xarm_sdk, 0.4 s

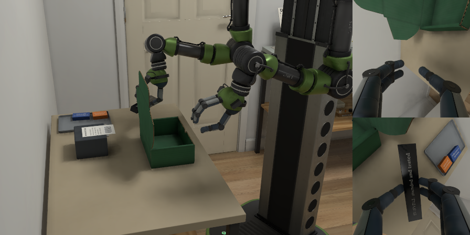R 400 -375 97, 36 -26 -90, 37 -84 39, 28, tips 0 -22 145, 12 23 146, -12 23 146. L 501 74 203, 75 -33 -57, -52 24 -82, 30, tips 0 24 145, 12 -23 146, -12 -23 146. Base. Camera 1262 920 754, -56 -71 -42, -79 62 0
right.set_servo_cartesian([399.7, -375.5, 97.0, 156.6, -12.1, 28.8])
right.set_gripper_position(188)
right.move_thumb(0.0, -22.2, 144.7)
right.move_index(11.5, 22.8, 146.4)
right.move_middle(-11.5, 22.7, 146.4)
left.set_servo_cartesian([500.7, 73.9, 202.8, -125.0, 0.2, -114.2])
left.set_gripper_position(201)
left.move_thumb(0.0, 24.0, 145.4)
left.move_index(11.5, -23.0, 146.4)
left.move_middle(-11.5, -23.0, 146.4)
base.move(0.0, 0.0, 0.0)

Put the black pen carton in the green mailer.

right.set_servo_cartesian([417.9, -267.3, 113.5, 154.2, -12.0, 52.3])
right.set_gripper_position(87)
right.move_thumb(0.0, -15.5, 142.9)
right.move_index(11.5, 17.4, 144.6)
right.move_middle(-11.5, 17.3, 144.6)
left.set_servo_cartesian([500.8, 73.9, 202.7, -125.1, 0.2, -114.2])
left.set_gripper_position(205)
left.move_thumb(0.0, 24.3, 145.5)
left.move_index(11.5, -23.3, 146.5)
left.move_middle(-11.5, -23.3, 146.5)
base.move(0.0, 0.1, 0.0)
